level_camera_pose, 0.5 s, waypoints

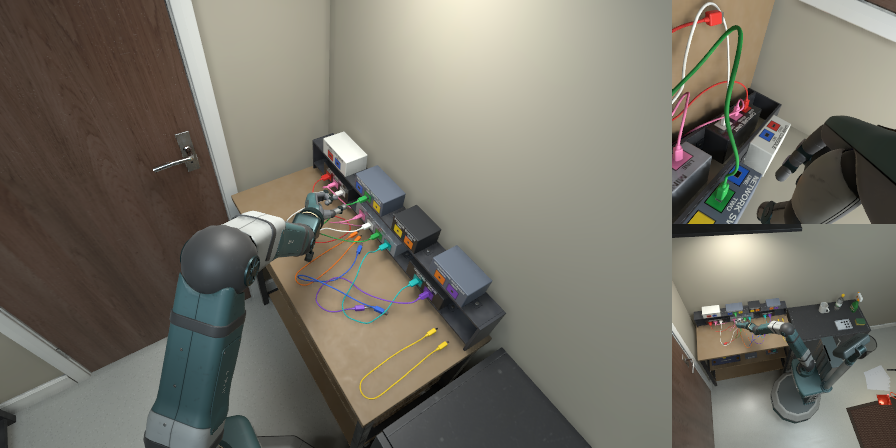R 26 754 722, 78 34 52, -56 0 83, 15, tips 15 26 124, 16 68 126, 6 43 74. Base. Camera 977, 2 76 65, 100 -3 0
R506689430578534552444500583015t500500500i500500500m500500500 B500500500

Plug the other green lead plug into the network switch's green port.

R516699444579534550446500584014
